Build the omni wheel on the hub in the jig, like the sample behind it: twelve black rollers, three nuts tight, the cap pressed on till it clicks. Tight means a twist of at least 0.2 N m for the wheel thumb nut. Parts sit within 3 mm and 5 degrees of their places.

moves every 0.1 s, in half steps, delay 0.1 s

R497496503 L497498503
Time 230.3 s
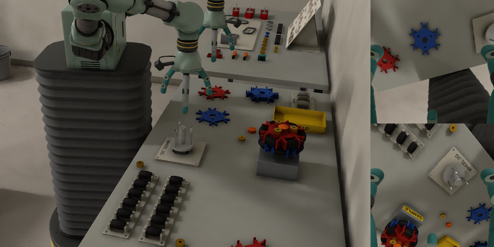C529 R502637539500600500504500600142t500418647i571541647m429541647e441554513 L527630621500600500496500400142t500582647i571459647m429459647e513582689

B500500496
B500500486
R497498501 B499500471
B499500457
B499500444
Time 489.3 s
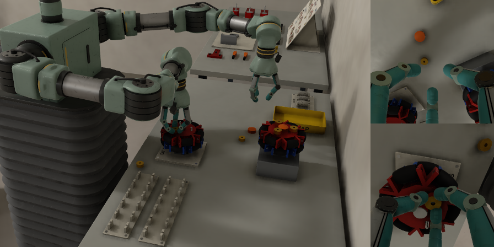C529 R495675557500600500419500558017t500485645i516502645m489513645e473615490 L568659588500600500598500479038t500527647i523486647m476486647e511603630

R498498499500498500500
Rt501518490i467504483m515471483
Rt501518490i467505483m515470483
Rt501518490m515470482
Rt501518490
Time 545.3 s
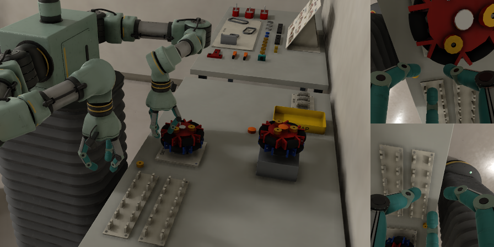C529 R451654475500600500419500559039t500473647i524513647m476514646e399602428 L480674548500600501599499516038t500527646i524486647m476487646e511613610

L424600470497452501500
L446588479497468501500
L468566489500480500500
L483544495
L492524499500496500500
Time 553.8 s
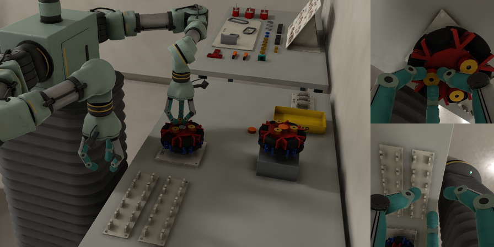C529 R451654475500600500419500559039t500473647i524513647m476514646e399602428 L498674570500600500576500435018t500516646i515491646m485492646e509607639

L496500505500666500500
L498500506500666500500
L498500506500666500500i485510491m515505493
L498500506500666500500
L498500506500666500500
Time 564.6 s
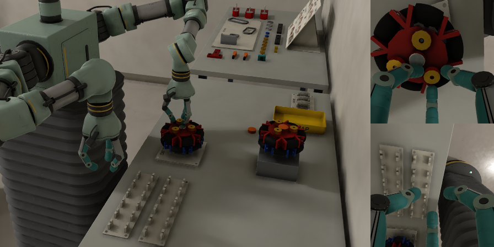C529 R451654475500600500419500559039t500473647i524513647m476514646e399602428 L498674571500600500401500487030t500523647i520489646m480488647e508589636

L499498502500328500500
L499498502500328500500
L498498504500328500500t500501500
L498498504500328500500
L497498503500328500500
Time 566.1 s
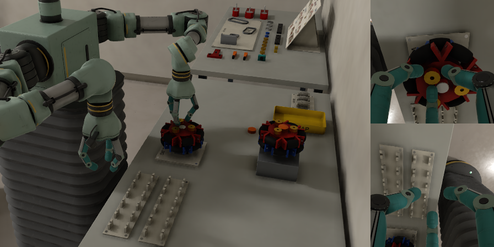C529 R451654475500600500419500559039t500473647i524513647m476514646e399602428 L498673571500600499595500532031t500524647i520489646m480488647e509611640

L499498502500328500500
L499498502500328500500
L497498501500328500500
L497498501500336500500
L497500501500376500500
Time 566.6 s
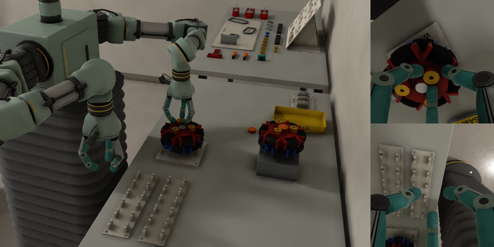C529 R451654475500600500419500559039t500473647i524513647m476514646e399602428 L498673571500600500514500599031t500524647i520489646m480488647e509620640

hold
L499498502
hold
hold
hold
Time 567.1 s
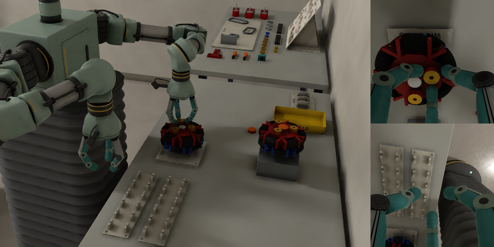C529 R451654475500600500419500559039t500473647i524513647m476514646e399602428 L498674571500600500471500596031t500524647i520489646m480488647e508625639

L498500504500512500500t500496500i497502500m504503500
L498502504500530500500t500488500i490505500m510506500
L497504503500558500500t500497499i496502499m504503498
L497504501500586500500t500493497i490505496m510506495
L497504501500618500500t500490494i485509491m515508491
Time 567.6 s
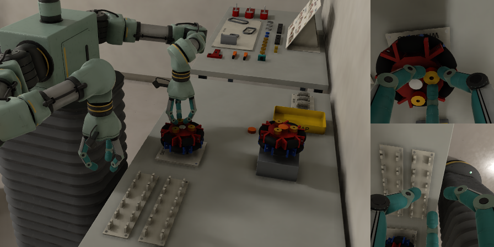C529 R451654475500600500419500559039t500473647i524513647m476514646e399602428 L498674571500600500487500599022t500518647i517490647m483492647e508624640

L498502504500642500500i486510491m516507491
L498500504500660500500t500490495i487510492
L498500504500668500500
L498500504500670500500i488510493m515506492
L498500504500672500500
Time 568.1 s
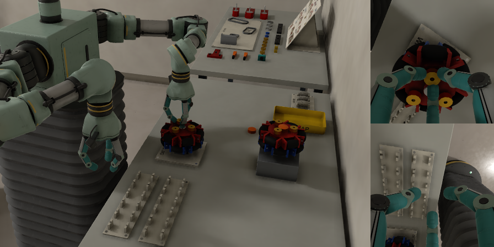C529 R451654475500600500419500559039t500473647i524513647m476514646e399602428 L498674571500600500572500569019t500517645i515490645m484493645e509617640

L498500504500672500500
L498500504500672500500
L498500504500672500500
L498500504500672500500
L498500504500672500500
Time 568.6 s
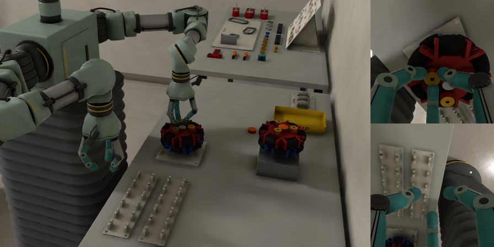C529 R451654475500600500419500559039t500473647i524513647m476514646e399602428 L498675571500600500594500466019t500517645i515491645m485492645e509608640

L498500504500672500500
L498498504500672500500
L498498504500672500500i488510493m515505493
L498500504500672500500
L499500502500672500500
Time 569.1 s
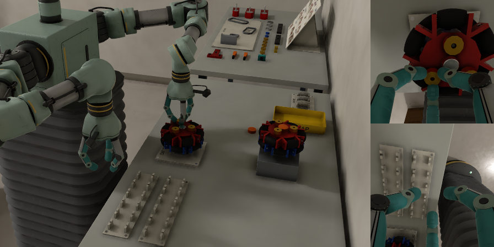C529 R451654475500600500419500559039t500473647i524513647m476514646e399602428 L498675571500600500512500401019t500517645i515491645m485492645e509600638

L499500502500672500500
L499498502500672500500e495458485
L499498502500674500500
L499498502500674500500
L499498502500674500500
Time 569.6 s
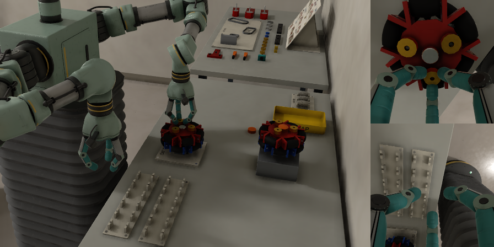C529 R451654475500600500419500559039t500473647i524513647m476514646e399602428 L498675571500600500416500445019t500517645i516492646m486492645e508592636

L499498502500672500500
L498498504500672500500
L498500504500672500500
L497500503500672500500i488511493m513507494
L497500503502664501500
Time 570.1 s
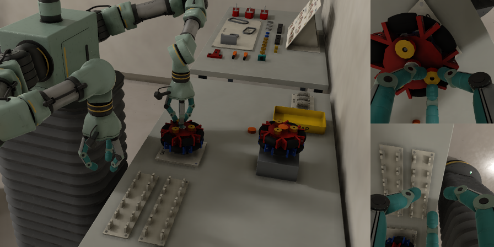C529 R451654475500600500419500559039t500473647i524513647m476514646e399602428 L498675571501600500414501551018t500517645i515491645m486492645e507586634

L497498503502624501500
L498498504
L498498504500534500500
hold
hold
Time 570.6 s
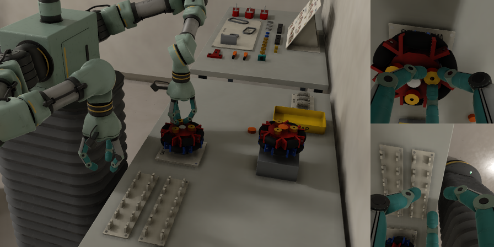C529 R451654475500600500419500559039t500473647i524513647m476514646e399602428 L498675571500600500462500592019t500517645i516492646m486492646e506583633

hold
L497496503500486500500t500492497i490508495m510505495
L497494503500470500500t500497499i496503498m503502498
L497492503500440500500t500501500i501500500m499500500
L498492504500414500500t500502500i502499500m498499500
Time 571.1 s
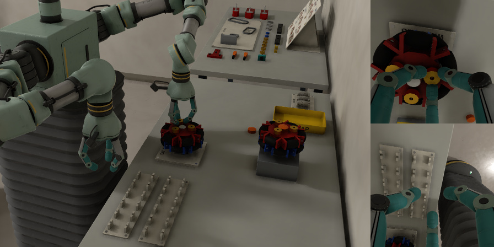C529 R451654475500600500419500559039t500473647i524513647m476514646e399602428 L498674571500600500456500590020t500518646i517492646m485491646e506583633

L498492504500382500500t500503500i502498500m498499500
L499494502500358500500
L499496502500340500500m497499500
L499498502500332500500t500502500i501499500m497499500
L499498502500328500500i501499500m497499500e505528509
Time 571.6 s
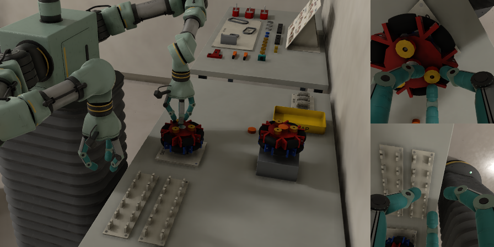C529 R451654475500600500419500559039t500473647i524513647m476514646e399602428 L498674571500600500405500530027t500521646i519490646m482490646e507586634

L499498502500328500500i501499500
L499498502500328500500
L498498504501328498500t500501500
L498498504501328498500
L498498504501328498500
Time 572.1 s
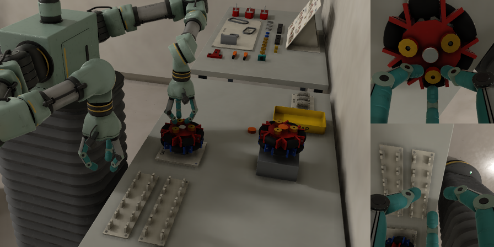C529 R451654475500600500419500559039t500473647i524513647m476514646e399602428 L498674571500600500430500428030t500523646i520489646m480489646e508591636

L497498501500328500500
L497498501498328499500
L497498503500328500500
L498498504501328498500
L498498504500328500500
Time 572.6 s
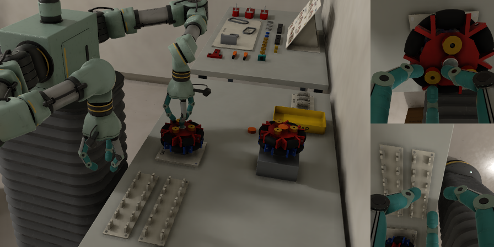C529 R451654475500600500419500559039t500473647i524513647m476514646e399602428 L498674571500600500533500406031t500523646i520489646m480489646e509598638

L499498502500328500500
L499498502500328500500
L497498501500328500500
L499498502500326500500e501540498
L499498502500326500500
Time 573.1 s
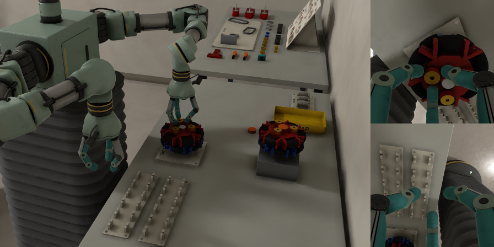C529 R451654475500600500419500559039t500473647i524513647m476514646e399602428 L498674571500600500599500487031t500523646i520489646m480489646e509607640

L498498504500328500500
L498498504500328500500
L497498503500328500500
L497498501500328500500
L497498501500328500500
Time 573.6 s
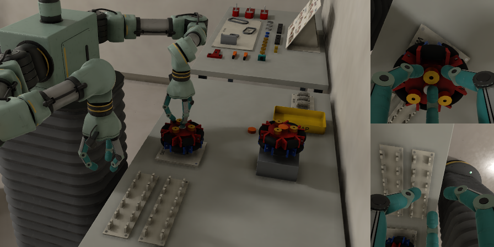C529 R451654475500600500419500559039t500473647i524513647m476514646e399602428 L498673571500600500555500583031t500523646i520489646m480489646e509615640

L499498502500336500500
L499498502500376500500
hold
L497498501500466500500
hold
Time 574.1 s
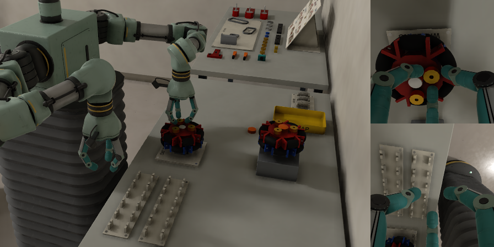C529 R451654475500600500419500559039t500473647i524513647m476514646e399602428 L498674571500600500474500596031t500523646i520489646m480489646e509623640

hold
hold
hold
L498502504500514500500t500497500i497501500m503501500
L498504504500530500500t500490500i490505500m510505500
L498506504500560500500t500490500
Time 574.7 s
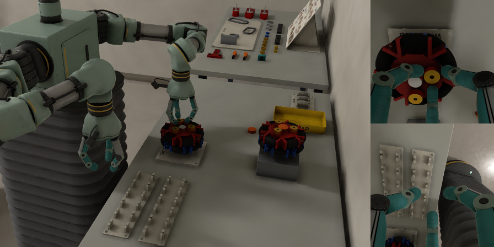C529 R451654475500600500419500559039t500473647i524513647m476514646e399602428 L498674571500600500471500596030t500523646i520489646m480489646e509623640

L498504504500586500500t500501500i499501499m501501499
L498504504500618500500t500498497i494504495m505503495
L499504502500642500500t500493495i488508492m512506492
L499502502500660500500t500491496m513505494
L498498504500668500500t500494497i491506495m510502496
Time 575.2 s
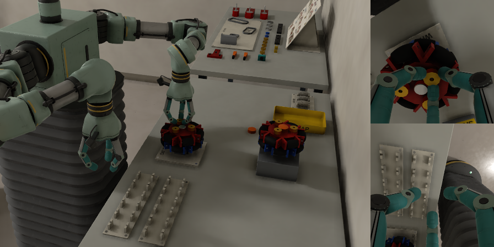C529 R451654475500600500419500559039t500473647i524513647m476514646e399602428 L498675571500600500527500596019t500518645i515491646m484493645e509619640

L498498504500670500500t500493497i490507494m511503495
L498498504500672500500t500494497i492507495m510501496
L498498504500672500500t500495498i493507496
L498498504500672500500t500494497i491508495m511501496
L498498504500672500500t500492497i490508494m513503495
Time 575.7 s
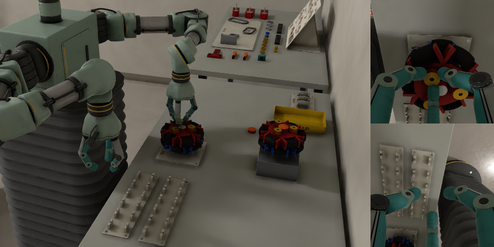C529 R451654475500600500419500559039t500473647i524513647m476514646e399602428 L498675571500600500598500521019t500518645i515491645m484493645e509610640

L498498504500672500500t500491496i488509493m514504494
L498498504500672500500
L498498504500672500500e498452490
L498498504500672500500
L498498504500672500500
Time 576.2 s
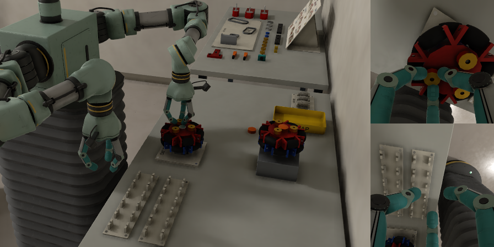C529 R451654475500600500419500559039t500473647i524513647m476514646e399602428 L498675571500600500563500422019t500517645i515492645m484493645e509602639

L497498503500674500500m516504492
L498498504500674500500
L498500506500674500500
L498498504500672500500m514504494
L498498504500672500500
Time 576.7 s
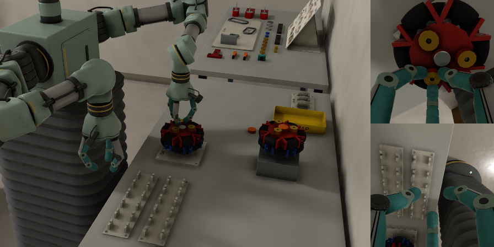C529 R451654475500600500419500559039t500473647i524513647m476514646e399602428 L498675571500600500458500409019t500518645i516493645m485492645e508594637

L498498504500672500500
L498498504500672500500
L498498504500672500500
L499498502500672500500
L498498504500674500500t500492497i490507495m511503495
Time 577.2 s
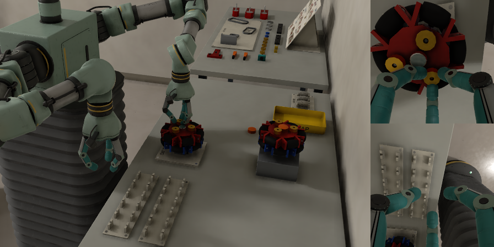C529 R451654475500600500419500559039t500473647i524513647m476514646e399602428 L498675571500600500400500497019t500518645i515491645m485492645e507588635

L498498504500674500500t500491496i489508494m513503494
L498498504500666500500t500495497i493506496m509501496
L499498502500624500500t500494497i491507495e495476485
Lt500493497i489508494m511504495
Lt500492496i487508493m513505493
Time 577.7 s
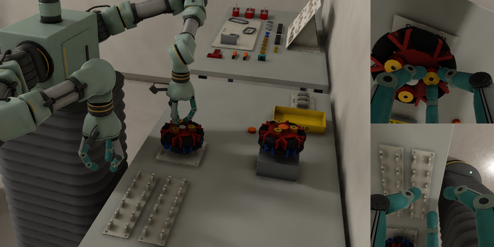C529 R451654475500600500419500559039t500473647i524513647m476514646e399602428 L498675571500600500449500586019t500517645i516491646m485491645e506583633

L499498502500512500500t500495498i491506496m509503496
Li491505496
hold
Lm508503497
L497498503500498500500t500496498i493504496m506502497
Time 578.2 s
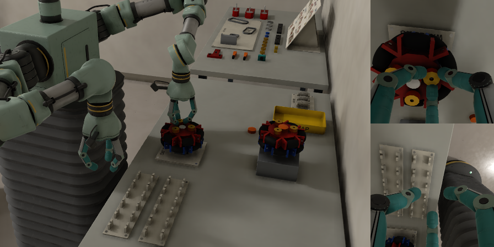C529 R451654475500600500419500559039t500473647i524513647m476514646e399602428 L498675571500600500463500593019t500518645i516492646m485491645e506582632

L497496503500486500500t500499499i498501499m502501499
L498494504500470500500t500501500i501500500m500499500
L499490502500442500500t500502500i502499500m499499500
L499490502500416500500t500502500m499499500
L497490501500384500500
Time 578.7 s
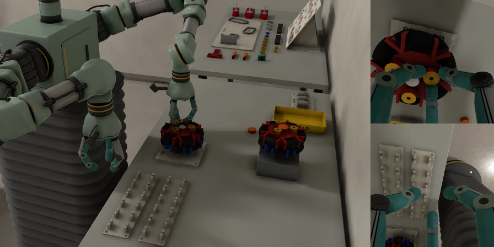C529 R451654475500600500419500559039t500473647i524513647m476514646e399602428 L498674571500600500447500585023t500519645i518491646m484490646e506582632

L497494503500362500500m499500500
L498498504500348500500i501499500m498499500
L498498504500340500500t500502501i502498501m497499501
L499498502500336500500
L499498502500336500500t500502502m498499501
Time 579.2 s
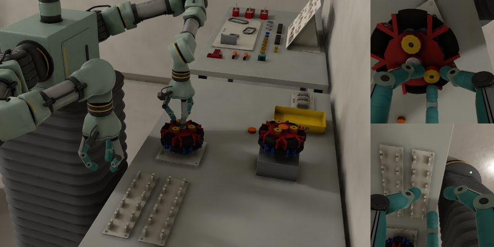C529 R451654475500600500419500559039t500473647i524513647m476514646e399602428 L498674571500600500401500512027t500521645i519489646m482489646e507586634

L499498502501336498500t500502501
L498498504500336500500
L498498504501336498500
L497498503500336500500m499500500
L499498502500336500500e504530506
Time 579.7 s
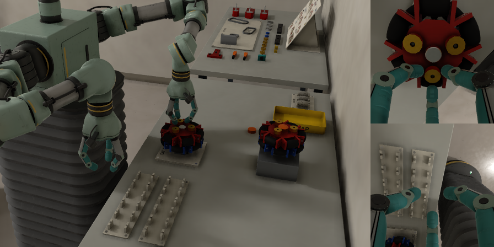C529 R451654475500600500419500559039t500473647i524513647m476514646e399602428 L498674571500600500441500419030t500524647i520489647m480489647e508592637

L497498501500336500500
L499498502500336500500
L497498501500334500500
L499498502500334500500
L499498502500342500500
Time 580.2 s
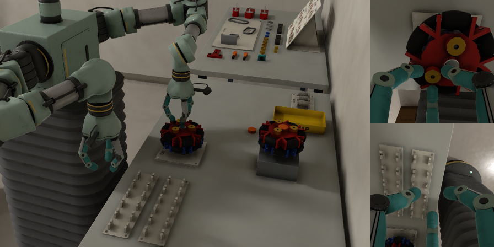C529 R451654475500600500419500559039t500473647i524513647m476514646e399602428 L498673571500600500542500409031t500523647i520489647m480489647e509597638

L498498504500382500500
hold
hold
hold
hold
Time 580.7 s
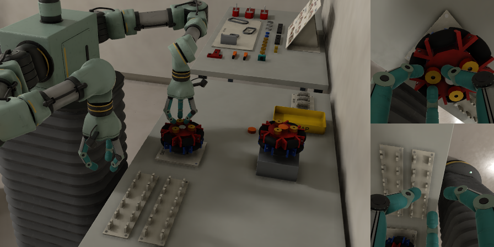C529 R451654475500600500419500559039t500473647i524513647m476514646e399602428 L498674571499600500587500450031t500523647i520489647m480489647e509603640

hold
L499500502500512500500t500496500i496502500m504502500
L499502502500530500500t500488500i490505500m510506500
L497504501500558500500t500496499i495503498m505503498
L497506501500586500500t500493496i490506495m510506495
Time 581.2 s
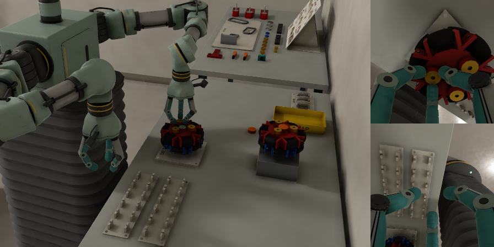C529 R451654475500600500419500559039t500473647i524513647m476514646e399602428 L498674571500600500583500444021t500518647i515491647m483491648e509602639

L497506501500616500500t500489493i487508491m516508490
L499504502500640500500t500492496i491505495m511504495
L499502502500656500500t500492497i490506495m512505495
L499502502500664500500t500491496i489507494m513506494
L498500504498668499500t500489495i487509492m515507492
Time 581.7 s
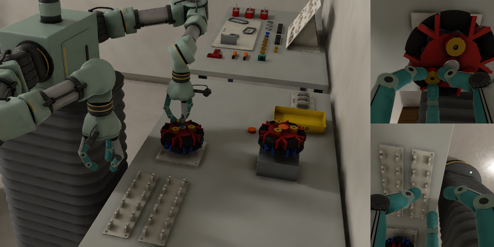C529 R451654475500600500419500559039t500473647i524513647m476514646e399602428 L498674571500600500519500402019t500517645i514491645m484492646e509598638

L498502504500670500500e495460485
L498500504500670500500i487509493
L498500504500670500500
L498500504500668500500
L498500504500668500500
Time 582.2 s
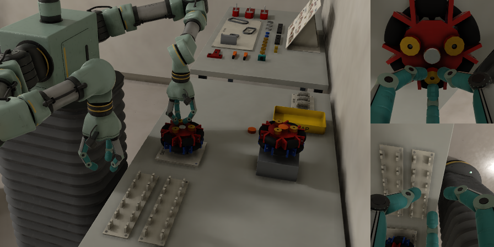C529 R451654475500600500419500559039t500473647i524513647m476514646e399602428 L498674571500600501422500437018t500517645i514491645m485492645e508591636

L497500503500668500500
L497500503500670500500
L497500503499670502500m515506493
L498500504499670502500
L498502504500670500500
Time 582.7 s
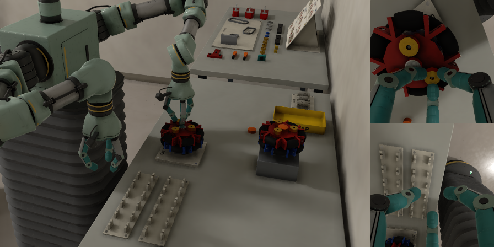C529 R451654475500600500419500559039t500473647i524513647m476514646e399602428 L498674571500600500408500540018t500517645i514491645m484492645e507585634

L498502504500662500500i488511492m516505492
L498502504500622500500i490513493m517503492
Li492515493m518502492
hold
Li494517493m519500492
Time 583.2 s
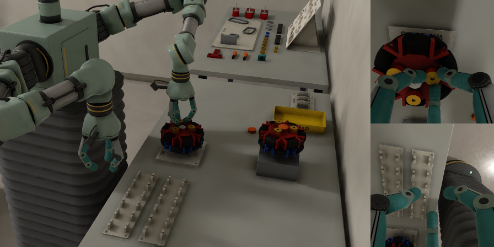C529 R450654475500600500419500559039t500473647i524513647m476514646e399602428 L498674570500600500467500594018t500517645i511488645m483495645e506582632

hold
Li494518493m519499492
Lt500493497i493511495m512503495
L498500504500500500500t500498499i498505499m505500499
L498498504500496500500t500501500i501500500m499500500
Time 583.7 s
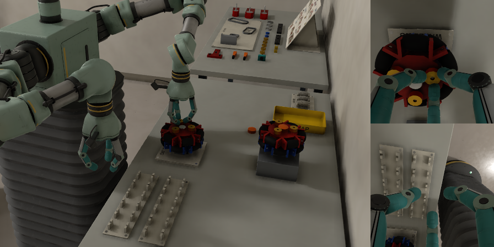C529 R451654475500600500419500559039t500473647i524513647m476514646e399602428 L498674570500600500470500595018t500517645i511488645m483495645e506581632

L498494504500488500500t500502500i502499500m498499500
L498492504500476500500t500503500i503499500m498498500
L498492504500454500500i503500500m498498500
L498494504500430500500
L499496502500398500500t500501500i503500500m499498500
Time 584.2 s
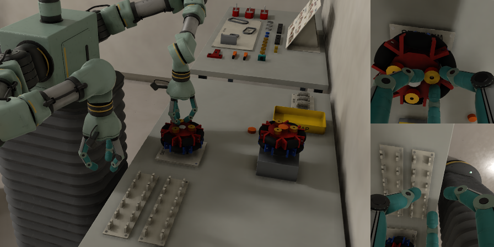C529 R451654475500600500419500559039t500473647i524513647m476514646e399602428 L498674571500600500457500590025t500521645i514486645m480493646e506581632

L499498502500370500500t500502501i504501501m499497501e504516502
L499498502500352500500t500503501i505501501m499497501
L497498501500342500500i504501501m499497501
L497498503500338500500
L497498503501336498500i502501500
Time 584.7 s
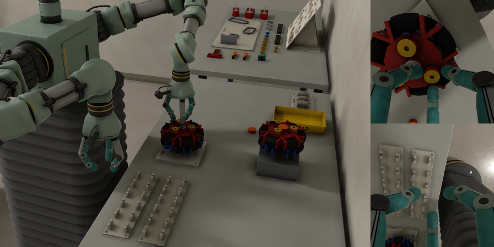C529 R451654475500600500419500559039t500473647i524513647m476514646e399602428 L498674571500600500404500527031t500524646i519487646m479489647e506584634

L498498504500334500500
L498498504500334500500i501500500
L499498502500334500500
L499498502500344500500
L499498502500382500500
